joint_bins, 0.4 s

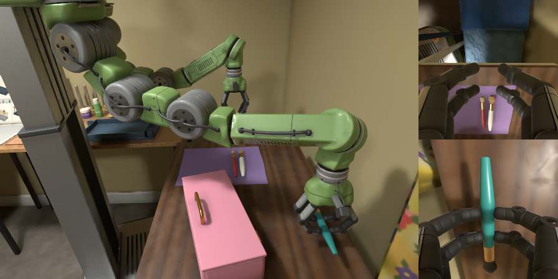R joints 38 42 27 27 141 116 -58, 548 -567 34, 1 -1 -100, -95 32 -1, 13, tips 18 -15 130, 18 14 130, -18 14 130, -18 -14 130. L joints -23 16 53 50 105 165 -71, 546 1 120, 0 0 -100, 95 -32 0, 25, tips 18 21 147, 18 -20 147, -18 -20 147, -18 20 147. Torso joints 641. Base. Camera 210 -916 512, 20 86 -47, 96 -26 -7

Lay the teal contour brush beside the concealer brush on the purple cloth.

108 35 210 177 99 178 117 0 128 128 128 128 128 128 128 128 128 128 128 128 128 129 127 128 128 128 128 51 128 128 128 128 128 128 128 128 128 128 128 128 128 128 128 128
